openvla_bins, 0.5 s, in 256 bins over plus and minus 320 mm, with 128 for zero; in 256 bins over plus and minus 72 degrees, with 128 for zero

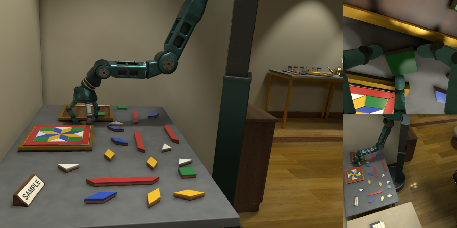R -362 36 1299, -7 96 27, 100 8 -2, 61, tips 0 -39 146, 34 19 146, -33 19 146. Base. Camera 419, 7 -96 -27

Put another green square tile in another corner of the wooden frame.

128 130 128 128 128 128 106 128 128 128 128 128 128 128 128 128 128 128 128
